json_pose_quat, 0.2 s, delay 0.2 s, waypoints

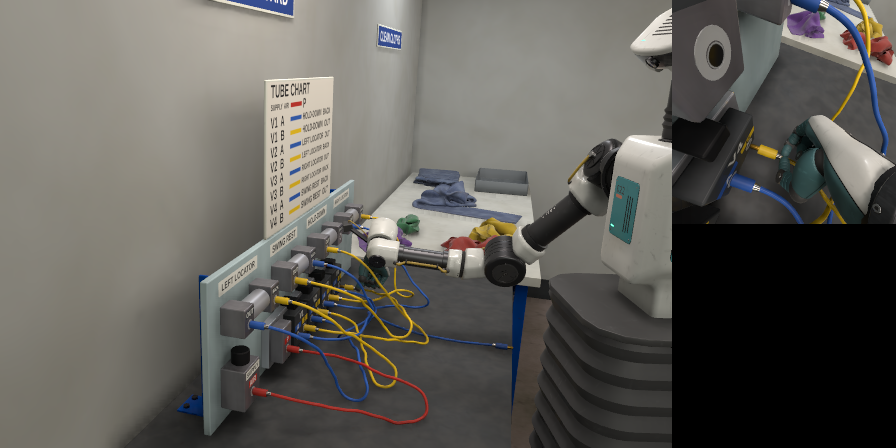R 516 -528 887, 38 7 -92, -34 -92 -21, 0, tips 16 39 107, 19 52 108, 7 46 62, -10 43 56, -22 42 51. Base. Camera 596 1033 1510, -1 -96 -26, -100 0 3
{"arm": {"position": [0.516, -0.528, 0.887], "rotation": [0.071, -0.962, 0.188, -0.186], "gripper": 0.000, "thumb": [0.016, 0.039, 0.107], "index": [0.019, 0.052, 0.108], "middle": [0.007, 0.046, 0.062], "ring": [-0.010, 0.043, 0.056], "little": [-0.022, 0.042, 0.051]}, "base": [0.000, 0.000, 0.000]}

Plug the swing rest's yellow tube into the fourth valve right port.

{"arm": {"position": [0.522, -0.530, 0.888], "rotation": [0.072, -0.963, 0.179, -0.186], "thumb": [0.021, 0.063, 0.089], "index": [0.025, 0.029, 0.088], "middle": [0.007, 0.045, 0.061], "ring": [-0.011, 0.043, 0.056]}}
